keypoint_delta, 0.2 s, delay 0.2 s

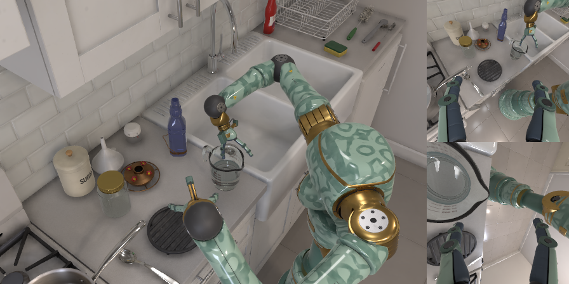R 76 935 907, 38 88 -29, 82 -47 -33, 83, tips 0 -50 96, 0 49 97. L -38 725 567, -14 64 75, 97 -7 24, 83, tips 0 50 96, 0 -49 97. Camera 1128, 0 70 72, 100 -1 0

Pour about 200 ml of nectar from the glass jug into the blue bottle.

R489483522456496584449556530i500500500 L500499500500501500500500500
